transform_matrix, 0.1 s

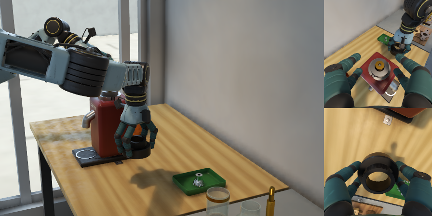R 524 -206 105, 0 0 -100, 98 19 0, 68, tips 19 -42 131, 19 43 131, -19 43 131, -19 -42 131. L 538 4 275, 42 -69 -59, -86 -51 0, 71, tips 18 44 131, 19 -44 131, -19 -44 131, -19 44 131. Base. Camera -90 -1253 642, 53 78 -33, 83 -56 1
right matrix: -0.191 0.982 -0.005 0.524 0.982 0.191 0.004 -0.206 0.005 -0.004 -1.000 0.105; gripper: 0.068; thumb: 0.019 -0.042 0.131; index: 0.019 0.043 0.131; middle: -0.019 0.043 0.131; ring: -0.019 -0.042 0.131
left matrix: 0.301 -0.858 0.416 0.538 -0.505 -0.513 -0.694 0.004 0.809 -0.001 -0.588 0.275; gripper: 0.071; thumb: 0.018 0.044 0.131; index: 0.019 -0.044 0.131; middle: -0.019 -0.044 0.131; ring: -0.019 0.044 0.131
base: 0.000 0.000 0.000

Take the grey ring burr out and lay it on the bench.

right matrix: -0.151 0.988 0.001 0.519 0.988 0.151 -0.001 -0.215 -0.001 0.001 -1.000 0.052; gripper: 0.053; thumb: 0.019 -0.014 0.125; index: 0.020 0.001 0.120; middle: -0.018 0.000 0.120; ring: -0.018 0.000 0.120
left matrix: 0.293 -0.867 0.403 0.540 -0.508 -0.499 -0.703 -0.010 0.810 0.001 -0.586 0.257; gripper: 0.072
